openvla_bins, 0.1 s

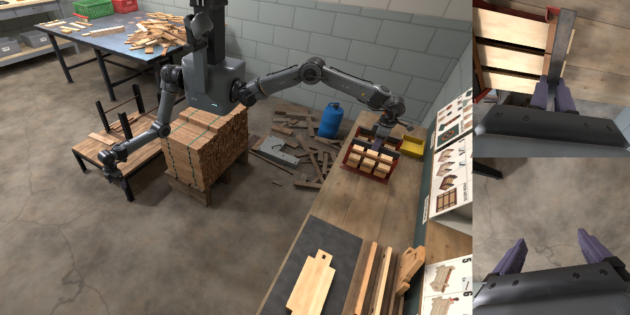R -702 157 1526, -2 75 66, 89 31 -33, 94. L 640 -50 1183, -2 75 67, -53 56 -64, 18. Base. Camera 1746, 2 -75 -66

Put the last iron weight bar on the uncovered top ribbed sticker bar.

128 128 128 128 128 128 255 129 127 130 128 128 128 0 128 128 128
